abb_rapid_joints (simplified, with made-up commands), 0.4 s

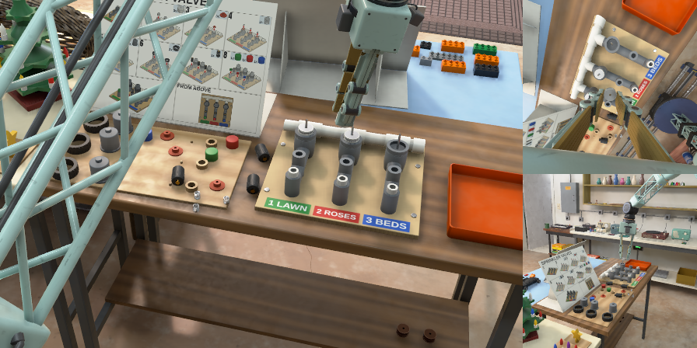R joints 44 49 83 11 50 47, 706 -583 978, 8 13 -99, -99 15 -6, 30. Torso joints 177. Base. Camera -273 -190 1662, 75 -18 -63, -21 -98 3
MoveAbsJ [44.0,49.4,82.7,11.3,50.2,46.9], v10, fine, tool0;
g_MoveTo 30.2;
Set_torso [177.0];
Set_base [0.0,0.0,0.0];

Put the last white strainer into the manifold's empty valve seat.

MoveAbsJ [45.5,53.4,72.7,2.2,53.6,52.8], v300, fine, tool0;
g_MoveTo 28.8;
Set_base [0.1,0.1,0.0];
